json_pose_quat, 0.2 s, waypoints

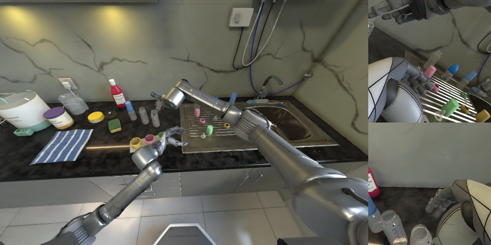R 730 154 1005, 8 60 -79, 99 -13 0, 65, tips 12 10 134, 26 91 135, 6 91 135, -11 43 71. L 549 -14 959, 19 -93 -31, -98 -20 0, 67, tips 12 -9 134, 25 -93 135, 6 -93 135, -11 -93 131. Camera 137 -1 1470, 71 -2 -70, -3 -100 0
{"right": {"position": [0.730, 0.154, 1.005], "rotation": [0.210, -0.713, -0.624, -0.242], "gripper": 0.065, "thumb": [0.012, 0.010, 0.134], "index": [0.026, 0.091, 0.135], "middle": [0.006, 0.091, 0.135], "ring": [-0.011, 0.043, 0.071]}, "left": {"position": [0.549, -0.014, 0.959], "rotation": [0.374, 0.627, -0.510, 0.455], "gripper": 0.067, "thumb": [0.012, -0.009, 0.134], "index": [0.025, -0.093, 0.135], "middle": [0.006, -0.093, 0.135], "ring": [-0.011, -0.093, 0.131]}}

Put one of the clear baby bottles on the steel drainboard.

{"right": {"position": [0.731, 0.156, 0.999], "gripper": 0.064, "thumb": [0.013, 0.012, 0.134], "index": [0.026, 0.089, 0.135], "middle": [0.006, 0.090, 0.135], "ring": [-0.011, 0.044, 0.072]}, "left": {"rotation": [0.373, 0.627, -0.510, 0.454], "middle": [0.006, -0.092, 0.135]}}
